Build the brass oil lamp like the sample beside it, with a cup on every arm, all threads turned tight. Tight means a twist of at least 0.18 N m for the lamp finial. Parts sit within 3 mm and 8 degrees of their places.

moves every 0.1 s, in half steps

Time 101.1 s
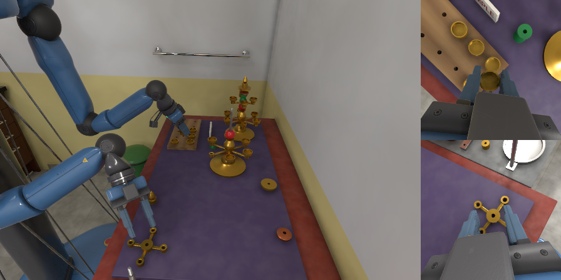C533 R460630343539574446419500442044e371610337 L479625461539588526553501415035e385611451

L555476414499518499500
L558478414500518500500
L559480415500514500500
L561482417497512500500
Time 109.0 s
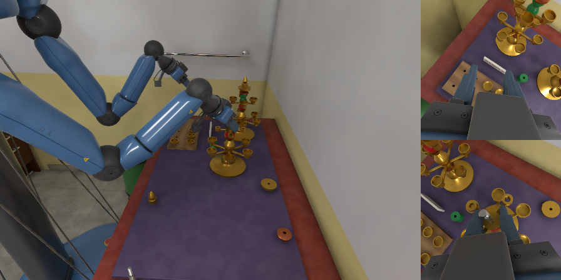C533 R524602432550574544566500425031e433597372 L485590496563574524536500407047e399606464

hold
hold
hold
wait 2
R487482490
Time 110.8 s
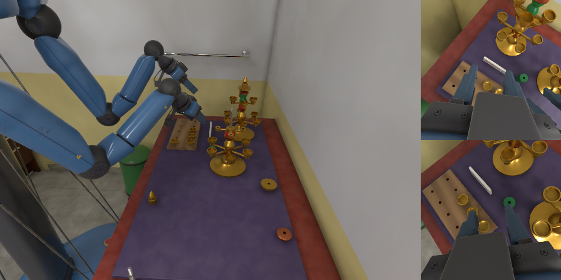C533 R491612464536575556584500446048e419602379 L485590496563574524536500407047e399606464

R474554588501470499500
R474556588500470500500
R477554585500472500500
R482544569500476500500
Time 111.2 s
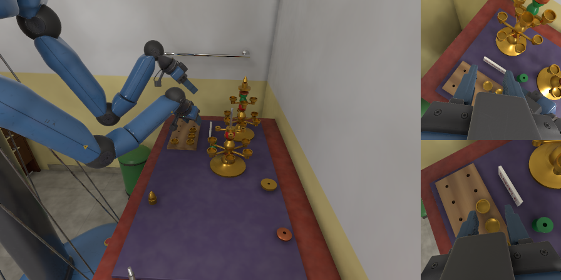C533 R485625484523575562594499466048e422597387 L485590496563574524536500407047e399606464

R486530548501482499500
R492514525
R499504507501498501500
hold
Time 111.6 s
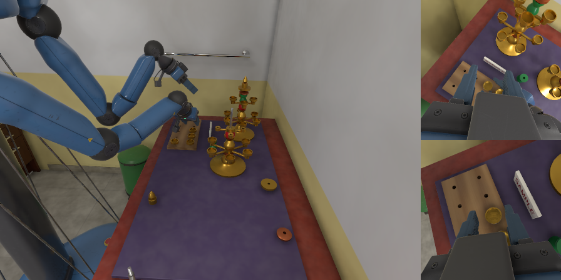C533 R483629491518574564596500473048e423594390 L485590496563574524536500407047e399606464

hold
R503518506
R506536511
R506542514
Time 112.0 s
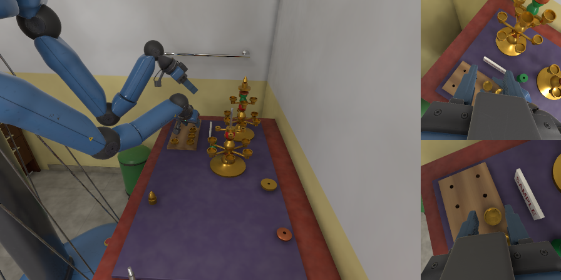C533 R484633492518574564596500473048e424593391 L485590496563574524536500407047e399606464

R504538513
R503526508
R501510504
hold
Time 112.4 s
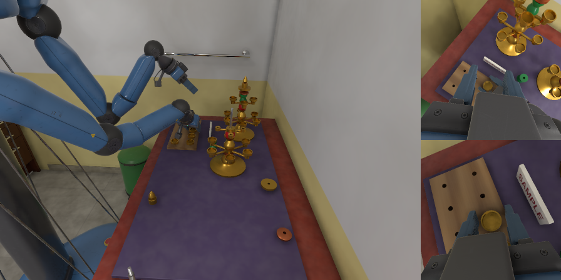C533 R485639494518574564596500473048e425592393 L485590496563574524536500407047e399606464

hold
R499500499500500500460
R500502500500500500460
R500502500500500500460
hold
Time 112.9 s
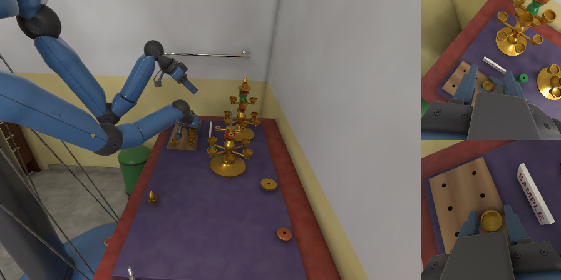C533 R485640494518574564596500473038e425592393 L485590496563574524536500407047e399606464

R500498500500500500462
hold
hold
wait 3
R501476499
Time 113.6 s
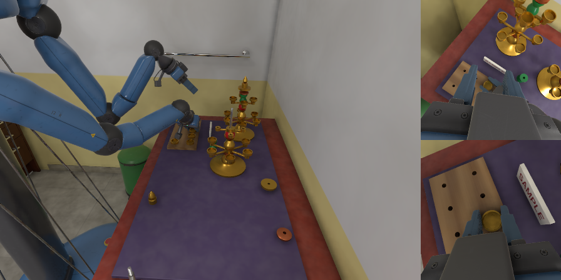C533 R485640494518574564596500473034e425592393 L485590496563574524536500407047e399606464

R506454494
R520444483
R535444467500498500500
R550442453500496500500
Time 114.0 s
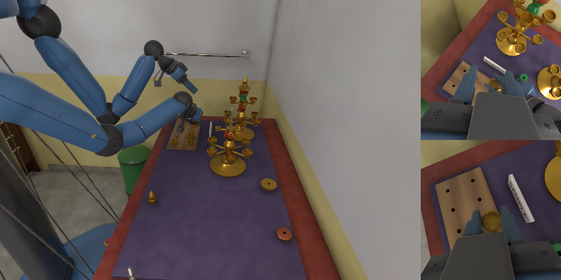C533 R488630491518574564596500473034e427592392 L485590496563574524536500407047e399606464

R559442443500494500500
R558440442500492500500
R554434443500488500500
R548428443500480500500
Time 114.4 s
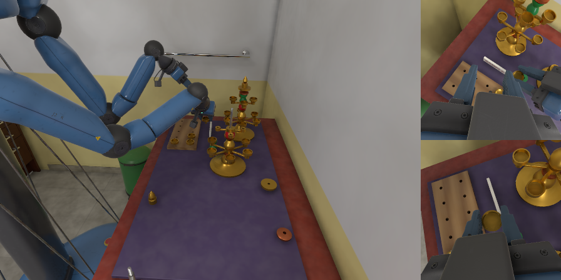C533 R501615478513574566598500480034e435589388 L485590496563574524536500407047e399606464

R545428443500474500500
R545428446500474500500
R545428446500474500500
R544426445500474500500
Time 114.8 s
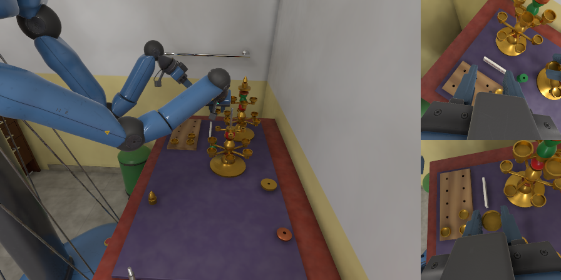C533 R511599465500574567600500500034e447581385 L485590496563574524536500407047e399606464

R542426443500474500500
R544428442499472499500
R545434438500474500500
R550454428499476501500
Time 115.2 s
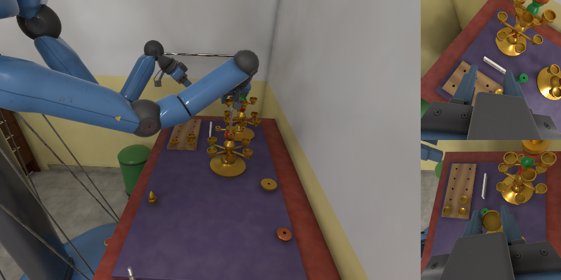C533 R521583452487574566598499520034e461566381 L485590496563574524536500407047e399606464

R550482422499480501500
R545522426500492500500
R535554436500504500500
R521560453499506499500
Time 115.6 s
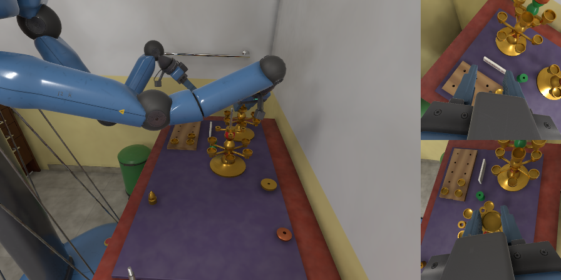C533 R530585438481574564596500528034e468560374 L485590496563574524536500407047e399607464

R511550472499506499500
R504528487
hold
R500500500
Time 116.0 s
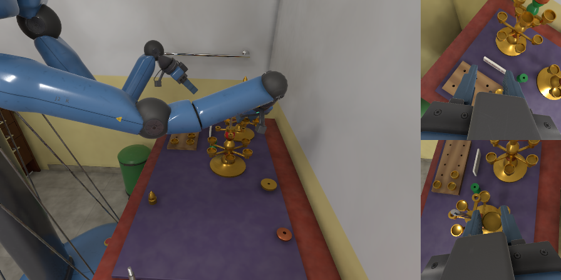C533 R533594432483575565597500525034e467563371 L485590496563574524536500407047e399606464

hold
hold
R497506500
R494512503
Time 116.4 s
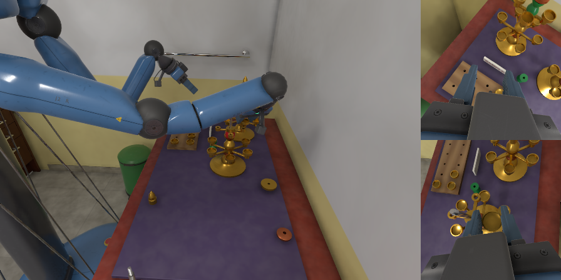C533 R533595432483575564597500525034e467563371 L485590496563574524536500407047e399606464

R497516503
R499516501
R500514500
R500510500501500499512
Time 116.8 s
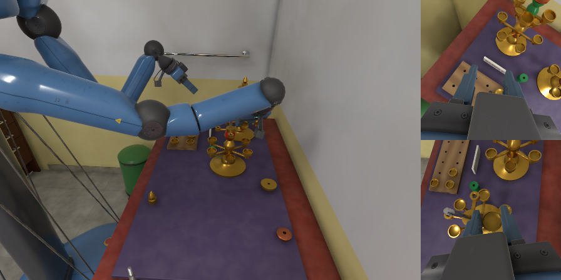C533 R532598433483575565597500525034e466564371 L485590496563574524536500407047e399606464

hold
R499500499500500500500
hold
R500500500
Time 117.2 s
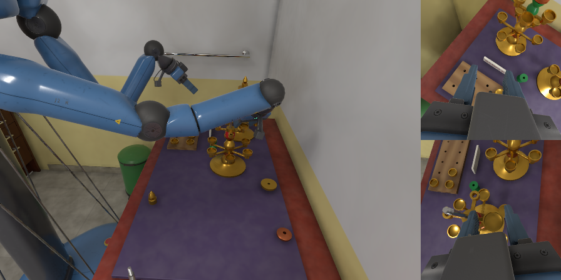C533 R532599433484574565597500525046e466564371 L485590496563574524536500407047e399606464

hold
hold
hold
R503482486 L492514489
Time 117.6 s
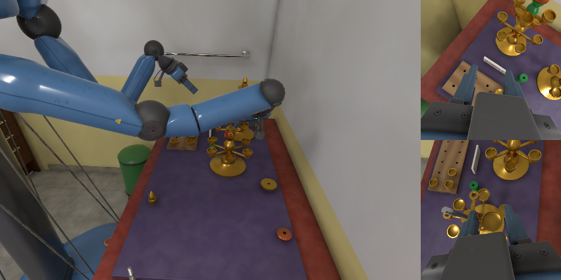C533 R532598432483574565597500525046e466564371 L485591496563574524536500407047e399606464

R507468467500500500512 L482532473
R511476449500506500500 L470550459
R516494436500514500500 L463562449
R518516431500524500500 L460568443
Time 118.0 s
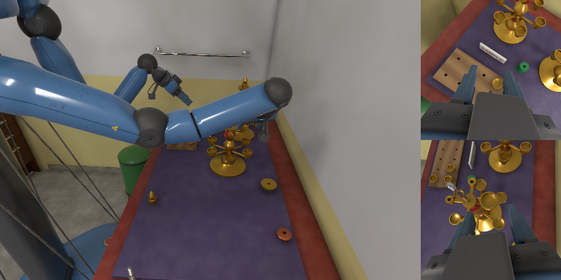C533 R536595420489575566598499518058e466566366 L479603486563574524536500407047e386611458

R521530428500532500500 L460568443
R521538428500534500500 L459570445
R521538428500536500500 L460570446
R520536429500536500500 L460568446500502500500
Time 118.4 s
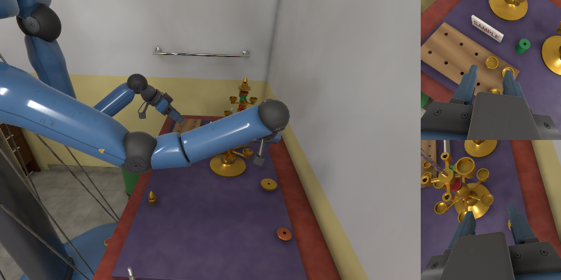C533 R540603404506575566600500491058e460578357 L470618474563574524536500407047e365613453

R520536426500536500500 L462566448
R521538425500536500500 L469554458
R523538426500538500500 L477538469
R521538428500538500500 L489520483
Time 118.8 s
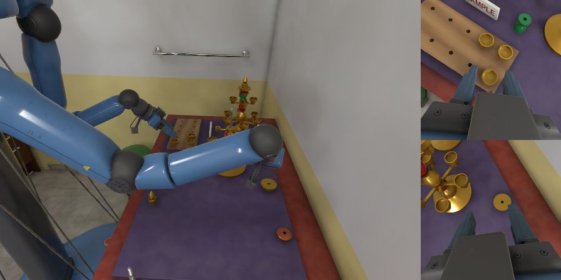C533 R545611388525574562593500463058e454586350 L464629466563574524535500406047e352611453

R520538426500536500500
R521538425501536499500
R521538425500536500500 L500500500
R520536424500536500500
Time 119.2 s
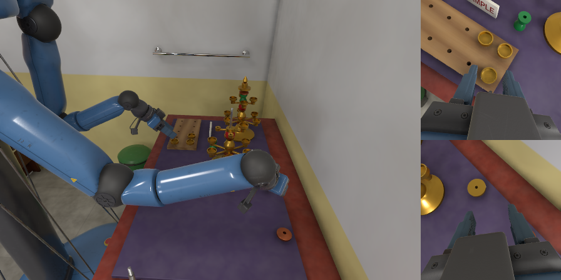C533 R550620371541574553579500439058e448591345 L464629465563574523535500406047e351611453

R520536424499536499500
R518538425499536499500
R518536428500536500500
R514530438500530500500
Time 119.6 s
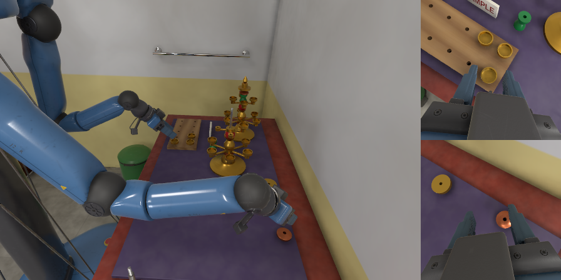C533 R554628355554574540560500420058e444594341 L464629465563574523535500406047e351611453

R511520455500522500500
R506510475
hold
hold
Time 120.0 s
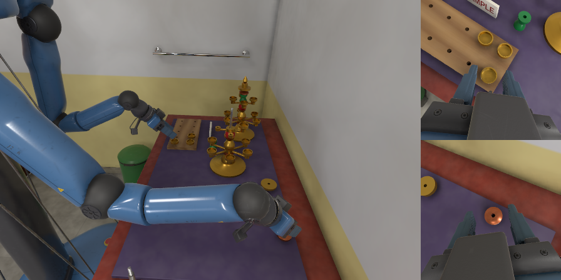C533 R555630350556574537554500416058e443595340 L464629465563574523535500406047e351611453

hold
hold
hold
R500500503
hold
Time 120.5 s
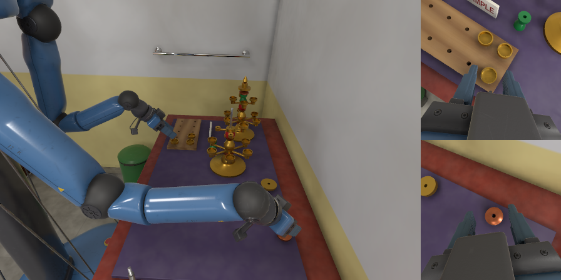C533 R555630350556574537554500416058e443595340 L464629465563574523535500406047e351611453

R499500501500502500500
hold
hold
L506518503
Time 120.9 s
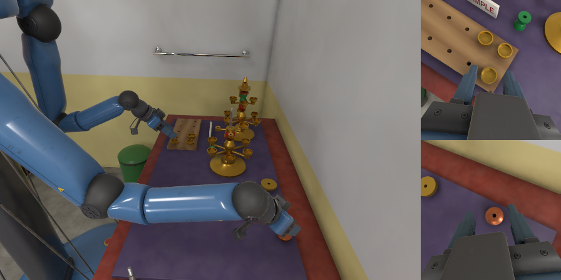C533 R555630351557574536554500416058e443595340 L464630465563574523535500406047e351611453

L513536504
L513542504
L511538503
L508526503
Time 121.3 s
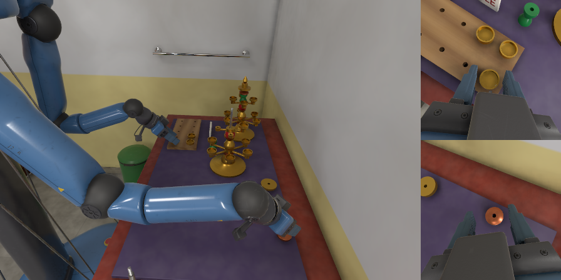C533 R555630351557574536554500416058e443595340 L467638466563574523535500406047e351611453

L504512501
hold
hold
L500500500500500500460
L500500500500500500460
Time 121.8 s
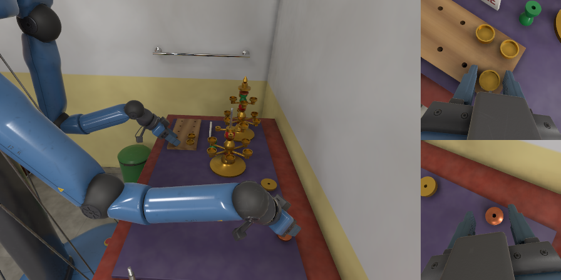C533 R555630351557574536554500416058e443595340 L467639467563574523535500406047e352611453

L500500500500500500460
L500500500500500500460
L500500500500500500490
L500500500500500500490
L500500500500500500490
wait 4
L501476499
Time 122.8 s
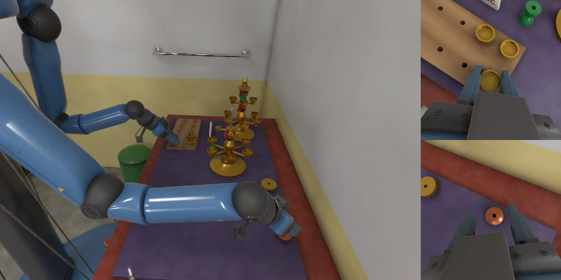C533 R555630351557574536554500416058e443595340 L467639467563574524535500406035e352611453

L504452493
L514440477500498500500
L525436460500496500500
L537436443500494500500
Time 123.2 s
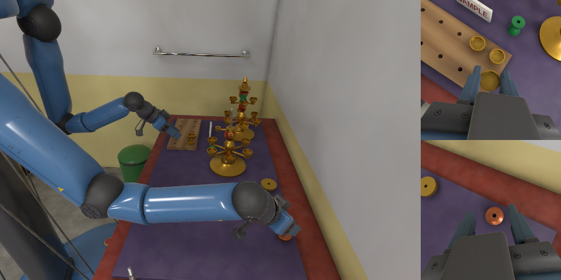C533 R555630351557574536554500416058e443595340 L470627462562574525537500407035e359612454

L545436432500490500500
L548438426500490500500
L550438425500490500500
L552440428500490500500
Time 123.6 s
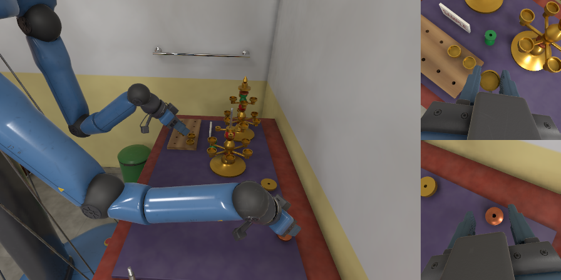C533 R555630351557574536554500416058e443595340 L479615448561574529543500410035e380612449

L557440429500490500500
L564444434500490500500
L571450438499490499500
L579456446499486499500
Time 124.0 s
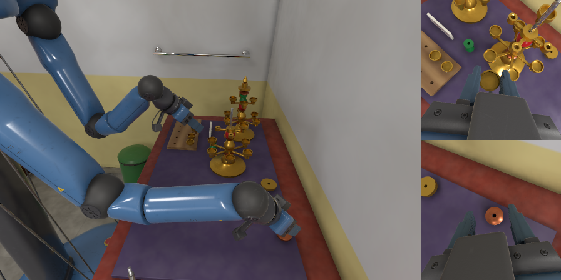C533 R555630350557574536554500416058e443595340 L494601431558574534551500414035e401605438

L585462455500480500500
L592470465500478500500
L593478472499478499500
L581484482499480499500
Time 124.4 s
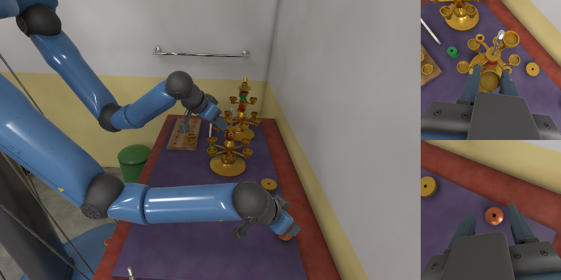C533 R555630350557574536554500416058e443595340 L512595423552574542563500422035e421590427

L561490490499484499500
L531496497
hold
hold
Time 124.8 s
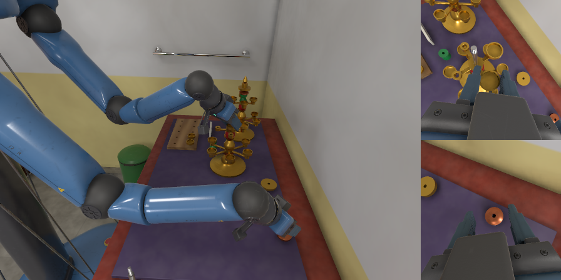C533 R555630350557574536554500416058e443595340 L523593421548574547570500429035e429583424

L499500501
L500502500
L501508499
L500514500
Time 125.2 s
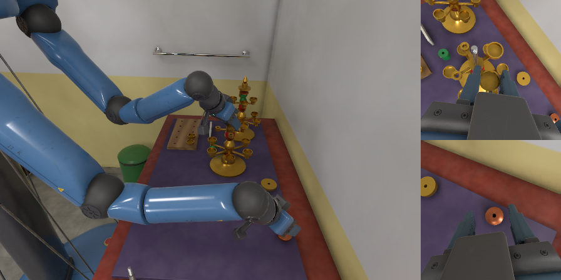C533 R555630351557574536554500416058e443595340 L523594421548574547570499428035e428583425

L499518501
L499520501
L500514500
L500508500501500501511
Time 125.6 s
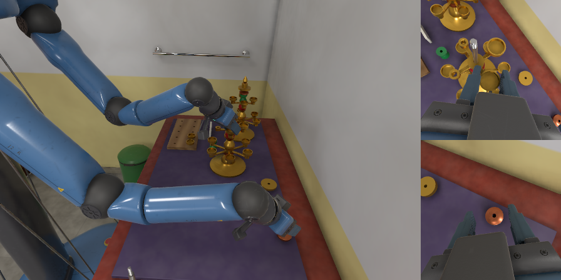C533 R555630351557574536554500416058e443595340 L523598421548574547570499428035e427584425

L500504500
hold
hold
hold
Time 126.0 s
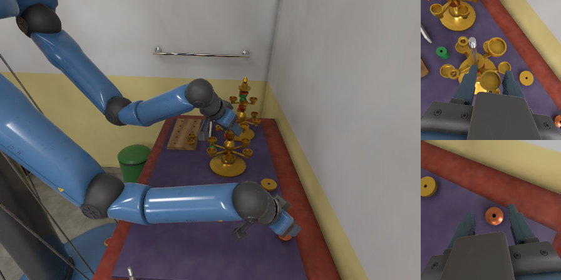C533 R555630350557574536554500416058e443595340 L523599421548574547570500428046e427584425

hold
hold
hold
L489484489
L475468483500500500503
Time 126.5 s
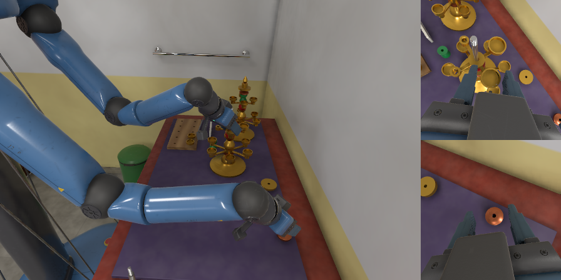C533 R555630351557574536554500416058e443595340 L522598420548574547570501429046e427584424

L459472501497502500500
L445488530497504503500
L436506555497506506500
L433518572494508506500
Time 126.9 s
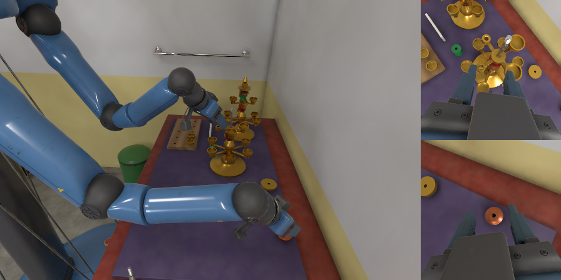C533 R555630350557574536554500416058e443595340 L509595427548577543567500426049e421591428

L436526581493508507500
L439532581494508508500
L443538579497508508500
L448542578496508507500
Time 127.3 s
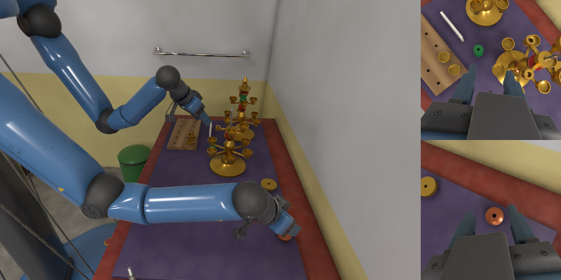C533 R555630351557574536554500416058e443595340 L496603445546581536562500421049e409602440

L453548578494504508500
L458554579494500508500
L463560579496498507500
L470562578496498507500
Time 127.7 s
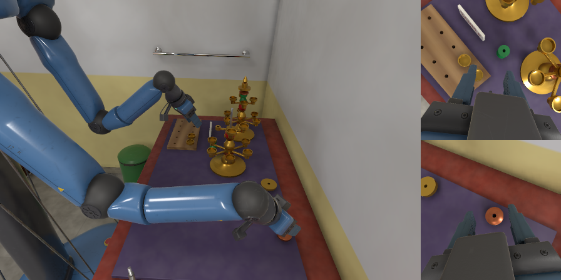C533 R555630351557574536554500416058e443595340 L487615462542585532561500421049e397608449

L475566574496498507500
L479566569496498507500
L483556557494498506500
L487542541496498504500
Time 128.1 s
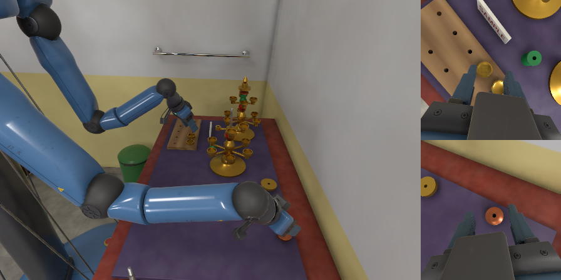C533 R555630351557574536554500416058e443595340 L483628476537588529562500422049e389610454

L493522521
L499506507
hold
hold
hold
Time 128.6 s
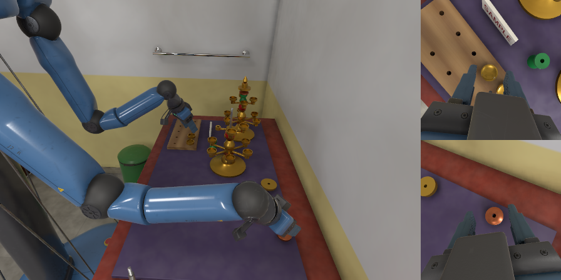C533 R555630350557574536554500416058e443595340 L483630478537588529562500422049e388610455

hold
L503516503
L506534506
L506540506
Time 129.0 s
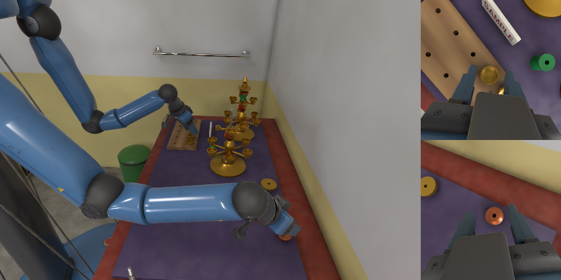C533 R555630351557574536554500416058e443595340 L484635479536588529562500422049e388610455

L507538504
L506524503
L503512503500500500460
L501504501500500500460
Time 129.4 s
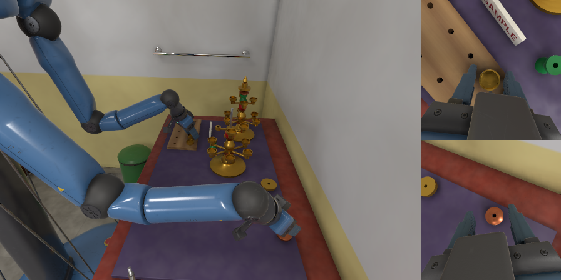C533 R555630351557574536554500416058e443595340 L485640480536588529562501422049e387611455

L500502500500500500460
L500500500500500500460
L499500501500500500490
L499500501500500500490
L500500500500500500490
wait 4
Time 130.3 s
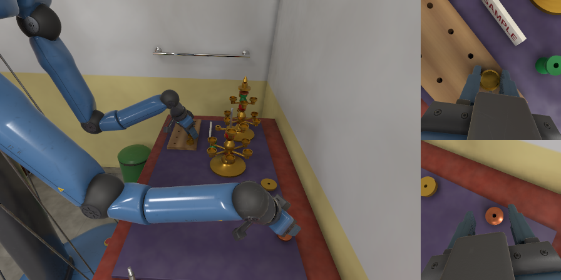C533 R555630351557574536554500416058e443595340 L485640480536588529562500422035e387611455

L500478500
L503456497
L516442490500504500500
L528436483500510500500
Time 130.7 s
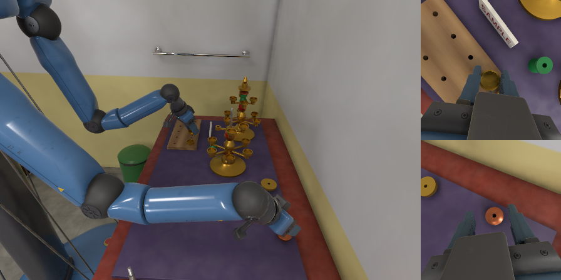C533 R555630351557574536554500416058e443595340 L486632479537588529561500421035e390610455

L542428475500520500500
L554426466500528500500
L559426460500532500500
L561426459500534500500
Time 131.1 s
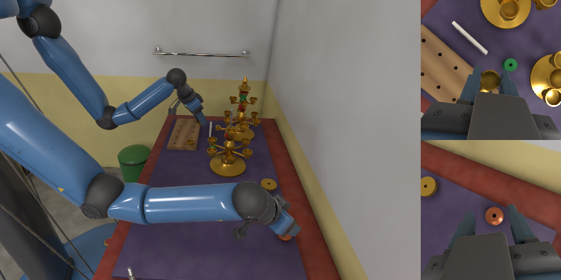C533 R555630351557574536554500416058e443595340 L497616472541588522545501411035e404605455

L561428456499536499500
L561432451499536499500
L562440443500534500500
L561446436500532500500
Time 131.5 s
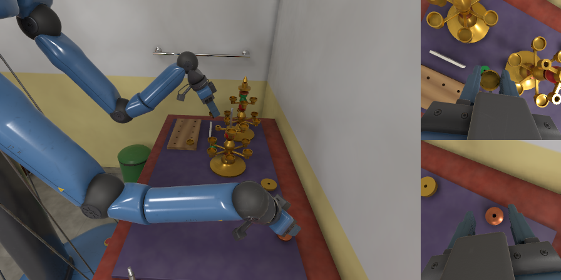C533 R555630351557574536554500416058e443595340 L511602461546588510520500402035e419596454

L559456429499532499500
L557468426499530499500
L542480435500524500500
L530490451500516500500
